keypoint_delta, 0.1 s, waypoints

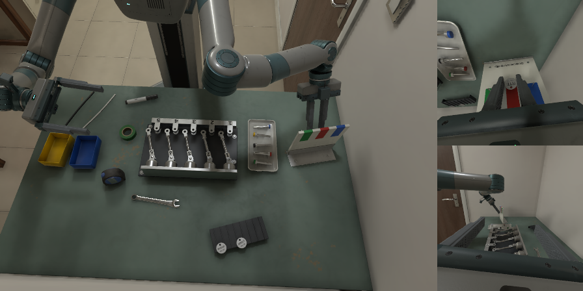R -362 632 432, 99 7 -12, -13 12 -98, 128. L 347 801 470, 11 83 -55, 98 -1 19, 31. Base. Camera 1711, 1 89 45, 100 -1 0

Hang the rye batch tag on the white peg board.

R500500500501500500501500500 L501501496496500498505500500 B500500500
